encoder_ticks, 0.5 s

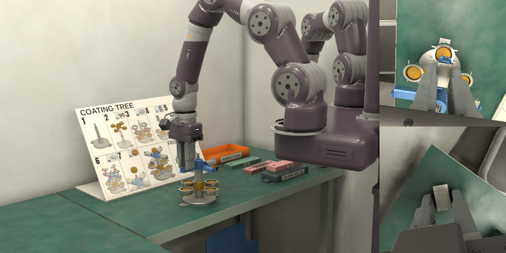R joints 35 15 73 82 -46 22 157, 238 -386 18, -24 -16 -96, -54 84 0, 27. L joints -2 28 22 109 0 21 -100, 407 178 122, -1 0 -100, 98 -20 -1, 19. Torso joints 728. Base. Camera -443 1281 519, 59 -78 -20, -80 -60 -3
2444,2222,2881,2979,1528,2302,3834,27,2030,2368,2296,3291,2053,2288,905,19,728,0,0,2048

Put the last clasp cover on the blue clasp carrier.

2445,2225,2880,2977,1528,2302,3832,0,2030,2373,2299,3290,2053,2281,906,0,728,0,0,2048
